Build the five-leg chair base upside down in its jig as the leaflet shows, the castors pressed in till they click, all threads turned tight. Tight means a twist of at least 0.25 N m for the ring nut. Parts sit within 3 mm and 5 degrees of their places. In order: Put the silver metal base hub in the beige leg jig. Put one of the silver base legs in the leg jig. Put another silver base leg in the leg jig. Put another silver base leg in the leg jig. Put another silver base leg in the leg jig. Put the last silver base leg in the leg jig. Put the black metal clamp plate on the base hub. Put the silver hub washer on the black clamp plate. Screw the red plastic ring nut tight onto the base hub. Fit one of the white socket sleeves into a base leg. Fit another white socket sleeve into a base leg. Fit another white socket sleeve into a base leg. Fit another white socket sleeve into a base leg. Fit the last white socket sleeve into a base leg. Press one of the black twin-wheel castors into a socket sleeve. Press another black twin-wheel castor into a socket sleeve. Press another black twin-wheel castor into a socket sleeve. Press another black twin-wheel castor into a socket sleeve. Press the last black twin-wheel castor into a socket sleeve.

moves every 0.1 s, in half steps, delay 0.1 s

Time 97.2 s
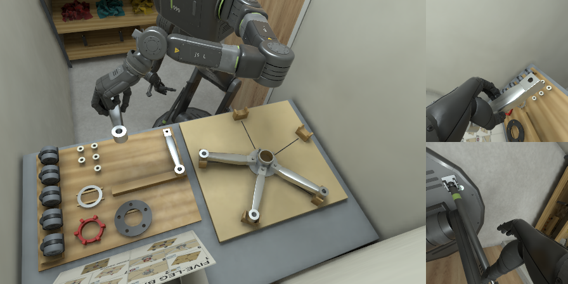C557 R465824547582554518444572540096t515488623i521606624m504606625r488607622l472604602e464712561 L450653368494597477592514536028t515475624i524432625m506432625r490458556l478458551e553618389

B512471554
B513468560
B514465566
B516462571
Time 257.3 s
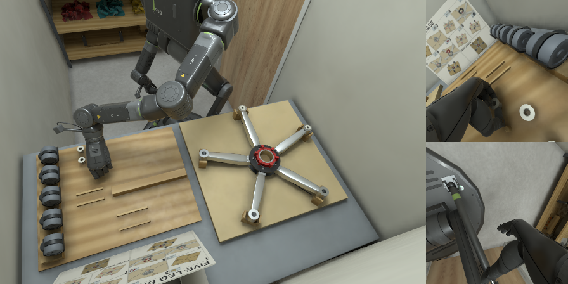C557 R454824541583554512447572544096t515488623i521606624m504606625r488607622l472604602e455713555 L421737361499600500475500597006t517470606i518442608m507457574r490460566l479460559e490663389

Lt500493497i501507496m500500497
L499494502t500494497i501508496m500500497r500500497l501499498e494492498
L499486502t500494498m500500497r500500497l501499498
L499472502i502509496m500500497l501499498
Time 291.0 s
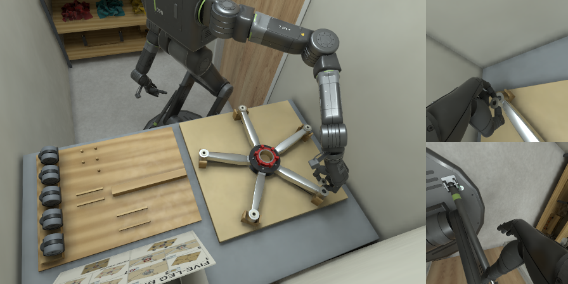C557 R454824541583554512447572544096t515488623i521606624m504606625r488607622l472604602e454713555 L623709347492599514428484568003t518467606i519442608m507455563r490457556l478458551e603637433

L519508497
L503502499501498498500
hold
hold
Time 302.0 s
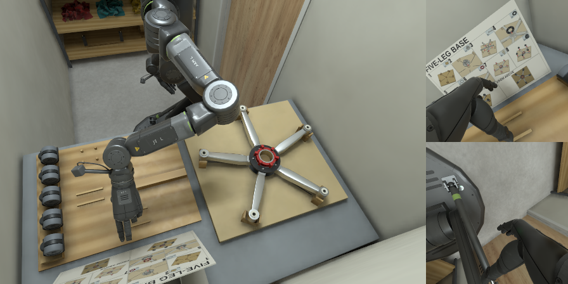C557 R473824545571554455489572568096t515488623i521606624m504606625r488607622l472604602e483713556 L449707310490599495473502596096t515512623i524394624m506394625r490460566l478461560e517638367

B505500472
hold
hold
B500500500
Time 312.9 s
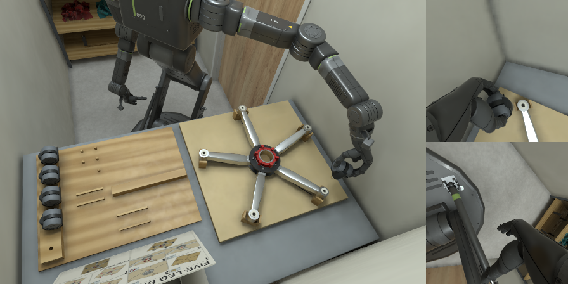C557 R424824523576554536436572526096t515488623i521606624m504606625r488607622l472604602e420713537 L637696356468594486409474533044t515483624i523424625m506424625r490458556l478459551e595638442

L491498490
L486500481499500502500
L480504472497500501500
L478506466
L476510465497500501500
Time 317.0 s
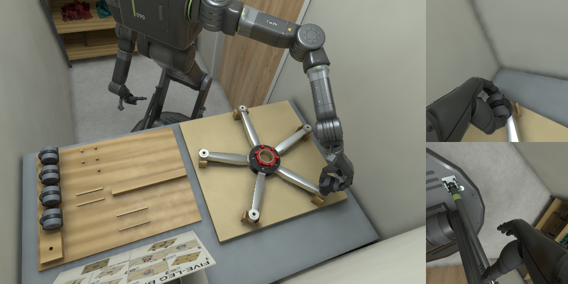C557 R424824523576554536436572526096t515488623i521606624m504606625r488607622l472604602e420713537 L628708347490597477406499534043t514484624i524425625m506425624r490457556l478459551e594638440

L495502496
L495496496
L494490498
L496490498
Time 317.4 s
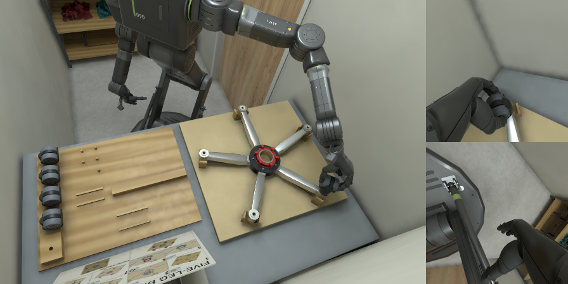C557 R424824523576554536436572526096t515488623i521606624m504606625r488607622l472604602e420713537 L628708347490597477406499534043t514484624i524425625m506425624r490457556l478459551e594638441

hold
hold
Lt502473494i498512498m500512497
Lt500501500i500501500m500501500
L496492498i500499500m500499500
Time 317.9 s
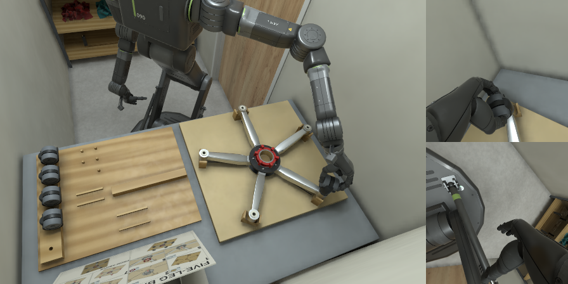C557 R424824523576554536436572526096t515488623i521606624m504606625r488607622l472604602e420713538 L628708347490597477406499534044t514484624i524425625m506425625r490457556l478459551e595638441

Lt500501500i501499500m500499500
Lt500501500i500498500m500498500
Lt500501500i500498500m500498500
Lt501506500i500492500m500492500r500502503l500500502
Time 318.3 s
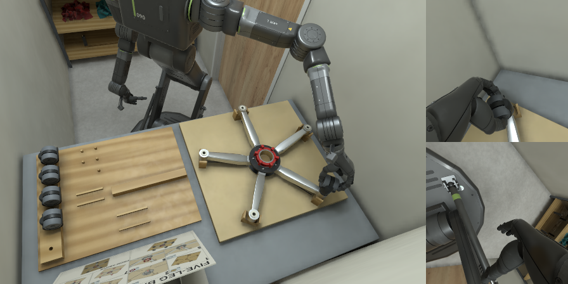C557 R424824524576554536436572526096t515488623i521606624m504606625r488607622l472604602e420713538 L628707347490597476406499535050t514487624i524422625m506422625r490457556l478459551e595637441

Lt501504500i500493500m500494500r500501503l500501503
Lt501501500i500497500m500497500r500502506l501502506
Li499501500m500501500r500500504
L496488498t500498500r500500502l500500503
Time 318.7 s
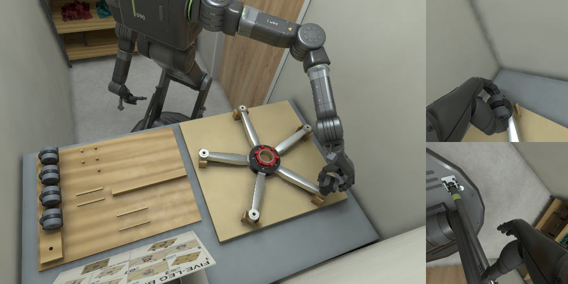C557 R424824523576554536436572526096t515488623i521606624m504606625r488607622l472604602e420713537 L628707347490597476406499535060t515491624i524416625m506416625r490459560l478460555e595638441

L496468498r500500502l500500502
L491444500500504500500
L479424504503510499500r500500502
L455428509503526497500r500500502l500500501e509510534
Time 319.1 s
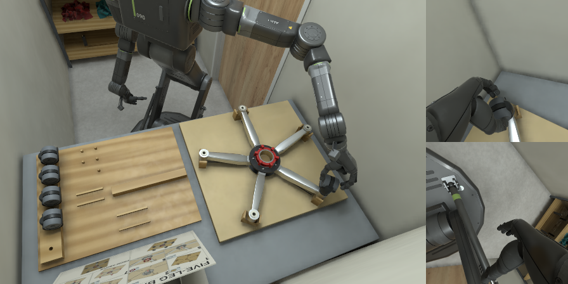C557 R424824523576554536436572526096t515488623i521606624m504606625r488607622l472604602e420713537 L627699347490597477407499536057t515489624i523417625m506417625r490459564l478461558e596637445

L427452512505544498500
L409478515506554496500r500501501
L401490516506558496500r500501501
L401494516504560495500
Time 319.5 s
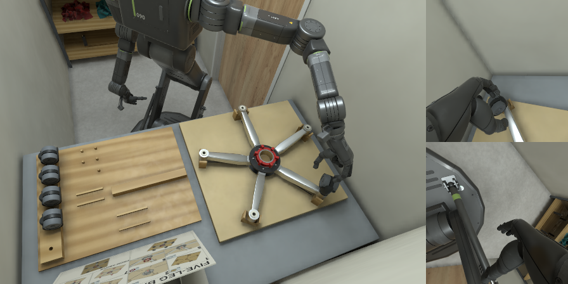C557 R424824523576554536436572526096t515488623i521606624m504606625r488607622l472604602e420713538 L612690350487598484423500564057t515489624i523417625m506417625r490459566l478461559e597639453

L401496518504560495500
L401498516504558495500e502506520
L400500515504560495500e500508509
L401502516502560494500e500504504
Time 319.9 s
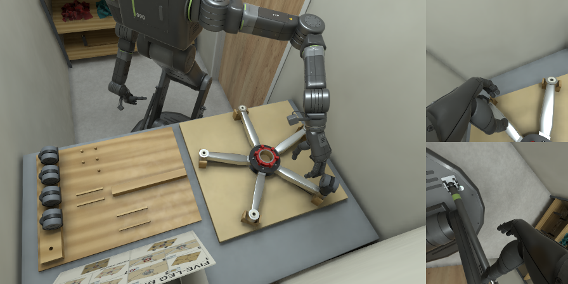C557 R424824523576554536436572526096t515488623i521606624m504606625r488607622l472604602e420713537 L591690354486599494458500591057t515489624i523417625m506417625r490460566l478461559e598639457

L401502518503558493500e501496503
L401502518501558492500e500500500
L399502517501560494500
L401502518500558496500
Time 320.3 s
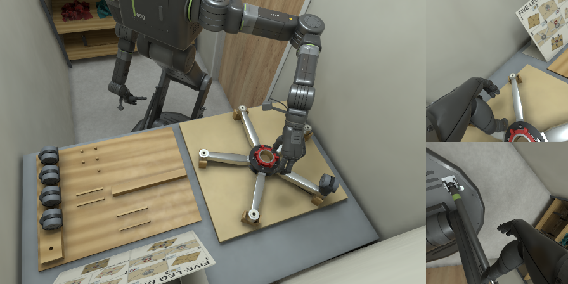C557 R424824523576554536436572526096t515488623i521606624m504606625r488607622l472604602e420712537 L570691358490600500501500600057t515489624i523417625m506417625r490460566l478461559e598639456

L401504518501558494500
L401504518499558493500
L401504518496558494500e494502469
L400504520496558494500e493504466
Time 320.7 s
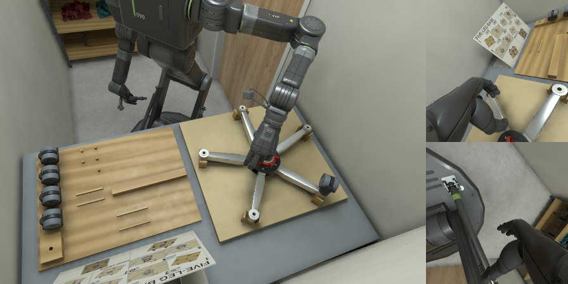C557 R424824523576554536436572526096t515488623i521606624m504606625r488607622l472604602e420712537 L552692361495600503538499593057t515489624i523417625m506417625r490460566l478461559e597638452

L400504520495560496500
L402504519495558496500
L402506519495558496500
L400506520495558496500
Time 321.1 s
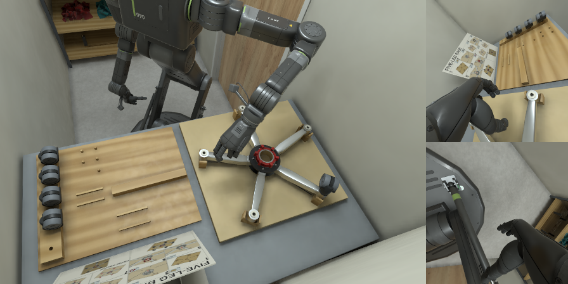C557 R424824523576554536436572526096t515488623i521606624m504606625r488607622l472604602e420712537 L532693365500600500573500568057t515489624i523417625m506417625r490460566l478461559e595637443

L400508520494558498500
L402508520494558498500
L404508519494558499500
L402508520494560499500
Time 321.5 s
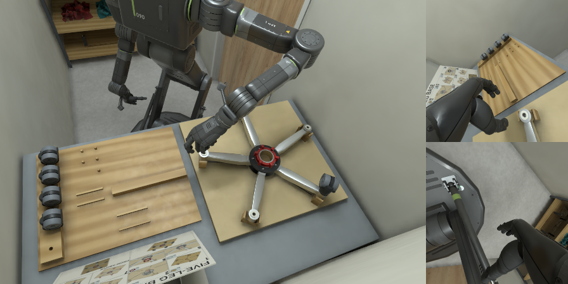C557 R424824523576554536436572526096t515488623i521606624m504606625r488607622l472604602e420712537 L511695369502600495595499531057t515489624i523417625m506417625r490460566l478461559e589635428

L402508519491558500500
L404510519493556501500
L404510519493558501500e436494426
L403510521493558501500e426496429
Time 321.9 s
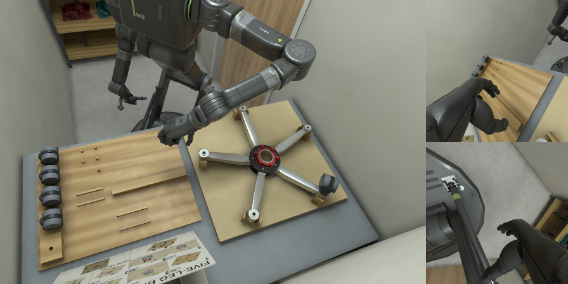C557 R424824523576554536436572526096t515488623i521606624m504606625r488607622l472604602e420712537 L487697374498599489598500482057t515489624i523417625m506417625r490460566l478461559e574634408

L405510518494558504500e420500433
L404514519494558504500
L402514519494558504500
L404514519496558505500
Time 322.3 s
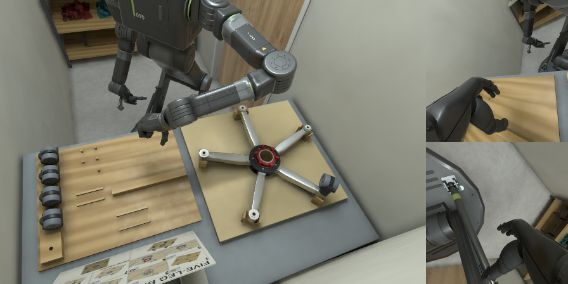C557 R424824523576554536436572526096t515488623i521606624m504606625r488607622l472604602e420712537 L467700378491599486582499442057t515489624i523417625m506417625r490460566l478461559e556636394

L405514518495558507500e397516455
L410514517495556507500
L417512514495550507500
L433512512498540506500
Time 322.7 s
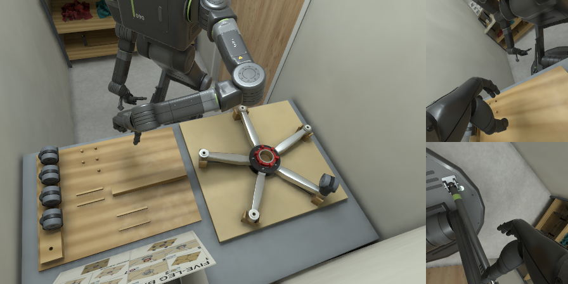C557 R424824523576554536436572526096t515488623i521606624m504606625r488607622l472604602e421713538 L449703381482598488555500416057t515489624i523417625m506417625r490460566l478461559e539639387

L453510508498528504500
L472506505499518502500
hold
L498500499
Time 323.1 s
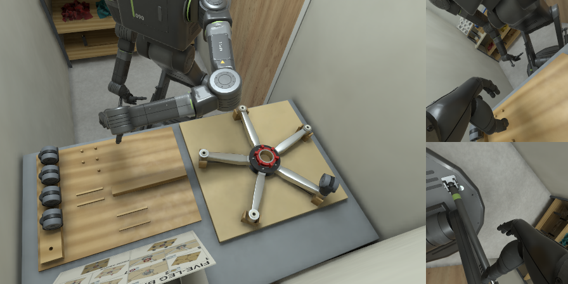C557 R423824523576554536436572526096t515488623i521606624m504606625r488607622l472604602e421713538 L438705384477597492534500406057t515489624i523417625m506417625r490460566l478461559e525642384

hold
hold
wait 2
L502500501
hold
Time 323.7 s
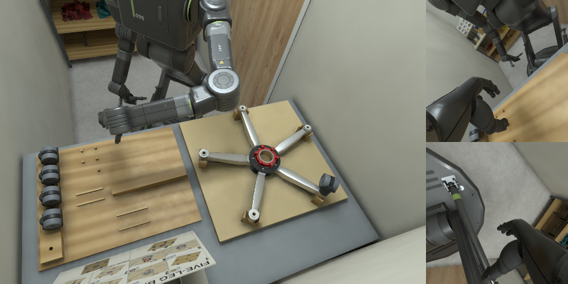C557 R423824523576554536436572526096t515488623i521606624m504606625r488607622l472604602e420713538 L438705384477597492533500406057t515489624i523417625m506417625r490460566l478461559e525642384

hold
hold
B502498500
B508491500
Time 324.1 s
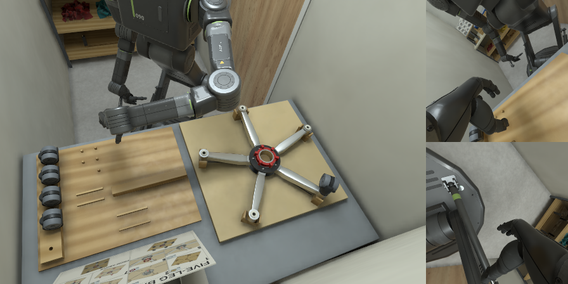C557 R423824523576554536436572526096t515488623i521606624m504606625r488607622l472604602e420713538 L438705384477597492533500406057t515489624i523417625m506417625r490460566l478461559e525642384

B517481500
B526471499
B533463498
B538457498
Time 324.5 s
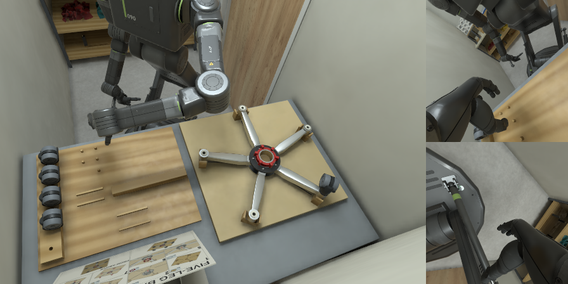C557 R409824519576554536436572526096t515488623i521606624m504606625r488607622l472604602e406713533 L423705380477597492533500406057t515489624i523417625m506417625r490460566l478461559e509643379

B541454498
L504498500 B542452498
B541454498
B537458498
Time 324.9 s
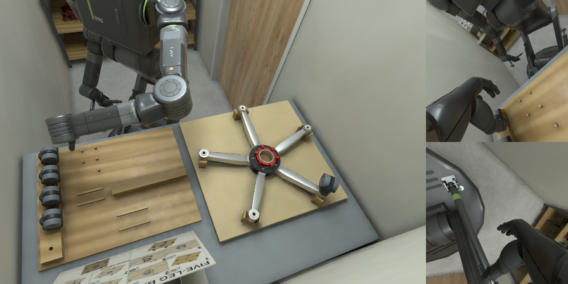C557 R386824513576554536436572527096t515488623i521606624m504606625r488607622l472604602e387713528 L400705373477597492533500406057t515489624i523417625m506417625r490460566l478461559e490642374

B533463498
B526471499
B518480499
B509490499
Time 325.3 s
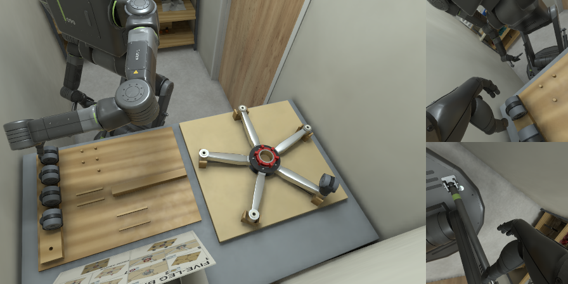C557 R366824507577553536437573527096t515488623i521606624m504606625r488607622l472604602e364713522 L378705367478597492532500405057t515489624i523417625m506417625r490460566l478461559e467642367

hold
hold
hold
hold
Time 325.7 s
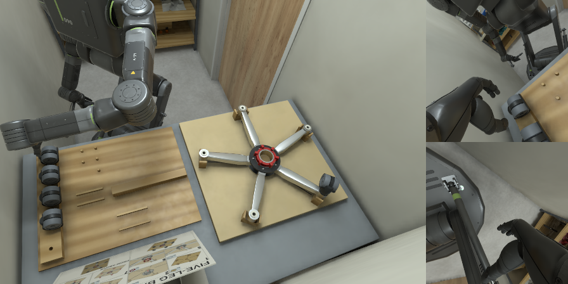C557 R366824507576554535436572527096t515488623i521606624m504606625r488607622l472604602e363713522 L379705367477597492532500405057t515489624i523417625m506417625r490460566l478461559e466642366

hold
hold
hold
hold
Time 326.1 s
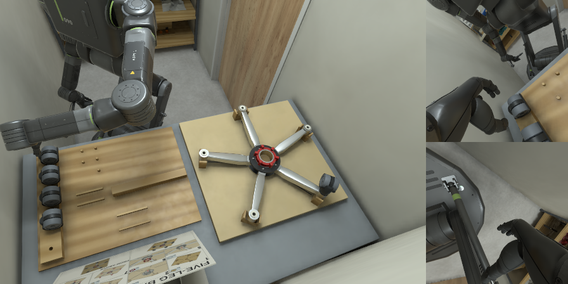C557 R365824507577554535437572527096t515488623i521606624m504606625r488607622l472604602e363713522 L378705367477597492532500405057t515489624i523417625m506417625r490460566l478461559e465642366

L500498500
L499490502
L498486504500502500500
L497494501
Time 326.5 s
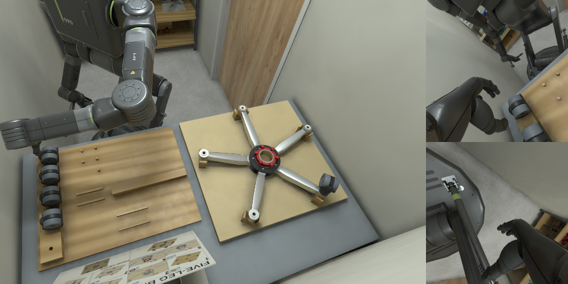C557 R366824507576554535437572527096t515488623i521606624m504606625r488607622l472604602e363713522 L378704367477597492532500405057t515489624i523417625m506417625r490460566l478461559e465642366

L498506499
L500510500
L500508500
hold
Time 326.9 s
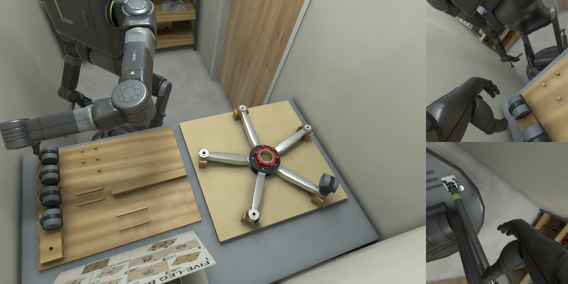C557 R366824507576554535437572527096t515488623i521606624m504606625r488607622l472604602e363713522 L378705368477597492531500405057t515489624i523417625m506417625r490460566l478461559e465643366

hold
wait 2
L500512500500498500500
L500528500
L502544501500496500500
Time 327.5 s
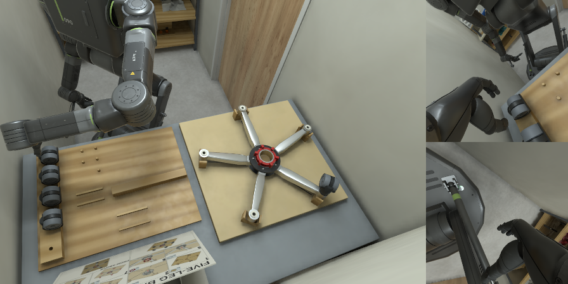C557 R366824507576554535437572527096t515488623i521606624m504606625r488607622l472604602e363713522 L378707368477597492532500405057t515489624i523417625m506417625r490460566l478461559e465643366

L500550500
L501552498e497520503
L500548500
L500538500
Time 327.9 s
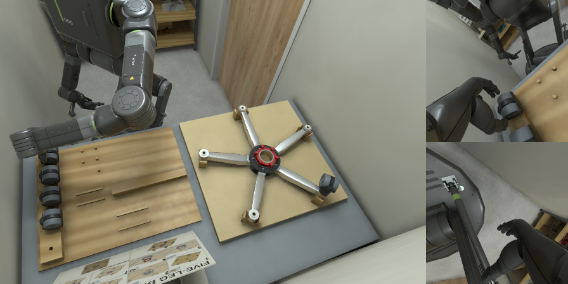C557 R366824507576554535437572527096t515488623i521606624m504606625r488607622l472604602e363713522 L378718367477597492533500406057t515489624i523417625m506417625r490460566l478461559e464648367

L500526500
L498512499
L498504499
L500500500
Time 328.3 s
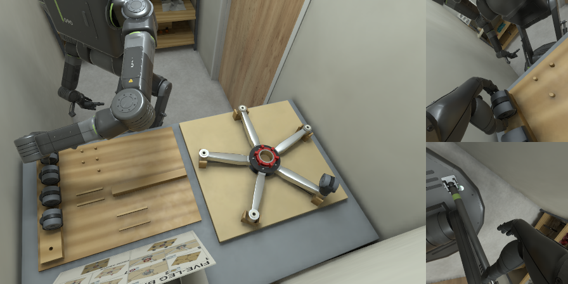C557 R366824507576554535437572527096t515488623i521606624m504606625r488607622l472604602e363713522 L378723368477597492533500406057t515489624i523417625m506417625r490460566l478461559e463652367

hold
Lt500497500i500503500m500503500
Lt500495500i500505500m500505500
Lt500495500i500505500m500505500
Lt500495500i500505500m500505500
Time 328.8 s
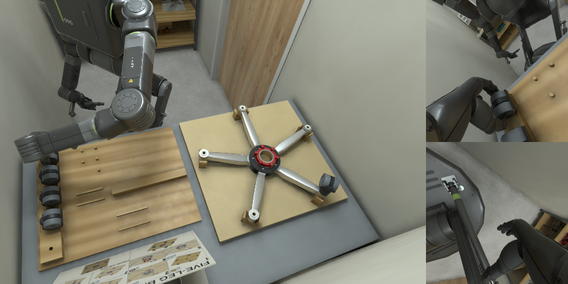C557 R366824507576554535437572527096t515488623i521606624m504606625r488607622l472604602e363713522 L378723368477597492533500406050t515486624i523421625m506421625r490460566l478461559e464652367

Lt500501500i500505500m500502500
Lt500495500i500502500m500503499
Lt501480497i499508499m500509498r500500498l501500498
Lt503466492i499514497m500514496r500500497
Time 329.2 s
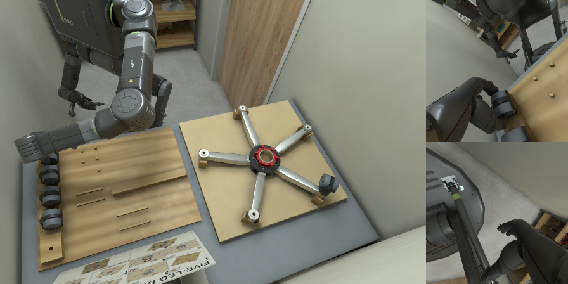C557 R366824507576554535437572527096t515488623i521606624m504606625r488607622l472604602e363713522 L378723368477597492533500406047t515485624i523424626m506423625r490460566l478461559e464652367

L498496499t503464490i499517496m500516495r500500497l501500497
L500478500t503464489i499519496m499519494r500500497
L503456499i498519496r500500497l500500498
L513430495500498500500r500500497l500500498e528458497
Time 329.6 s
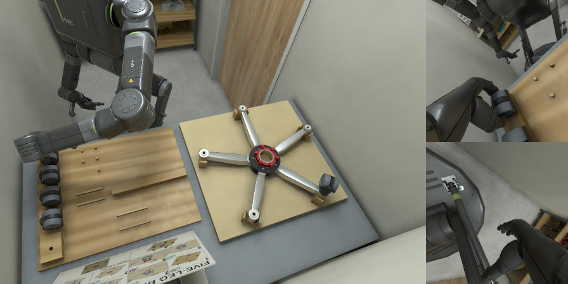C557 R366824507576554535437572527096t515488623i521606624m504606625r488607622l472604602e363713522 L378721368477597492533500406044t515483624i524424625m507424625r490460562l479460556e464651367

L528412490500494500500t504464489r500500497l500499498e540450498
L562418483500490500500e576452507
L593438477500484500500r500499497l500499498e601462518
L614462473498478499500
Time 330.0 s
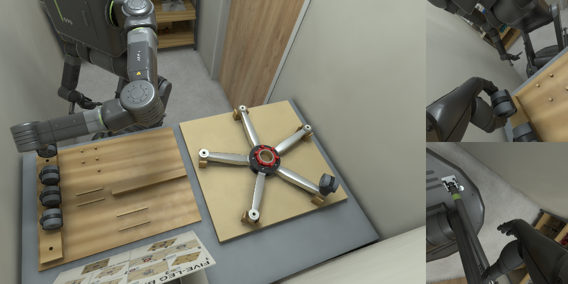C557 R365824507577554535437572527096t515488623i521606624m504606625r488607622l472604602e363713522 L385705366477597490537499407044t515483624i523424625m506424625r490460559l479460554e473642367

L619476471498476499500
L620486469499472497500t503464489r499499499l500499499
L618488469499470497500e602488557
L618490469499468497500e595484563
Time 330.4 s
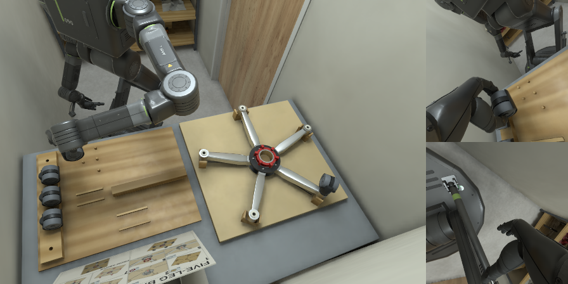C557 R366824507576554535436572527096t515488623i521606624m504606625r488607622l472604602e363713522 L411699360480597485553498415044t515483624i523424625m506424625r490459557l478459552e498638376

L618488469499464497500r500498499l500500499
L618490469497462497500
L618490469498460495500
L618490469498456495500
